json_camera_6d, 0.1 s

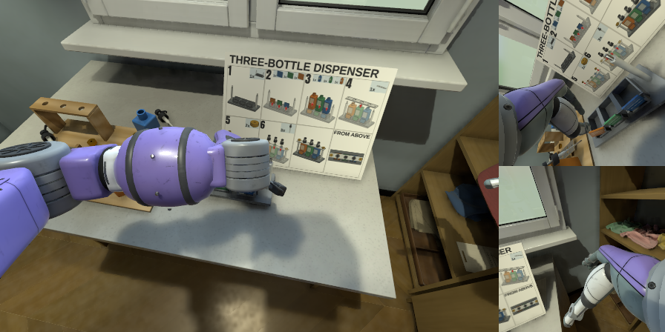R 453 -3 409, -43 8 90, 74 -55 40, 96, tips 15 -12 123, 21 106 124, 4 106 125, -13 107 122. L -74 -1 544, -49 43 76, -11 83 -54, 9, tips 15 -29 124, 15 -64 126, 6 -43 75, -10 -41 66. Base. Head 3 54. Camera 573, 0 -58 -81
{"right": {"position": [0.453, -0.003, 0.409], "rotation": [-0.522, -0.834, -0.176, 0.738, -0.546, 0.397], "gripper": 0.096, "thumb": [0.015, -0.012, 0.123], "index": [0.021, 0.106, 0.124], "middle": [0.004, 0.106, 0.125], "ring": [-0.013, 0.107, 0.122]}, "left": {"position": [-0.074, -0.001, 0.544], "rotation": [0.867, 0.349, 0.356, -0.112, 0.832, -0.543], "gripper": 0.009, "thumb": [0.015, -0.029, 0.124], "index": [0.015, -0.064, 0.126], "middle": [0.006, -0.043, 0.075], "ring": [-0.010, -0.041, 0.066]}, "base": [0.000, 0.000, 0.000], "head": [0.051, 0.948]}

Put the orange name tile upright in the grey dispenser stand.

{"right": {"position": [0.453, -0.003, 0.409], "rotation": [-0.522, -0.834, -0.176, 0.738, -0.546, 0.397], "gripper": 0.096, "thumb": [0.015, -0.012, 0.123], "index": [0.021, 0.106, 0.124], "middle": [0.004, 0.106, 0.125], "ring": [-0.013, 0.107, 0.122]}, "left": {"position": [-0.105, 0.009, 0.566], "rotation": [0.820, 0.394, 0.415, -0.124, 0.830, -0.544], "gripper": 0.009, "thumb": [0.015, -0.030, 0.124], "index": [0.015, -0.065, 0.126], "middle": [0.006, -0.043, 0.075], "ring": [-0.010, -0.041, 0.065]}, "base": [0.000, 0.000, 0.000], "head": [0.049, 0.946]}
